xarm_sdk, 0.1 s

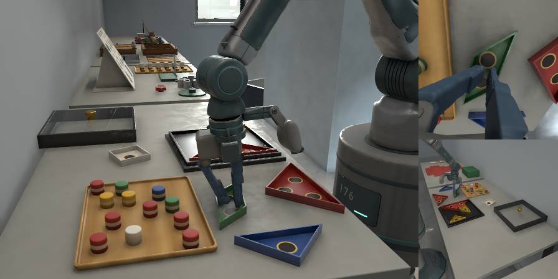R 521 29 18, -11 4 -99, -93 35 11, 9. Base. Camera 854 653 394, -38 -86 -33, -91 41 0
arm.set_servo_cartesian([520.6, 28.8, 18.2, 173.6, -0.1, -110.5])
arm.set_gripper_position(81)
base.move(0.0, 0.0, 0.0)

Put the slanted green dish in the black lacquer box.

arm.set_servo_cartesian([521.2, 29.5, 17.7, 173.6, -0.1, -110.5])
arm.set_gripper_position(204)
base.move(0.0, -0.1, 0.0)
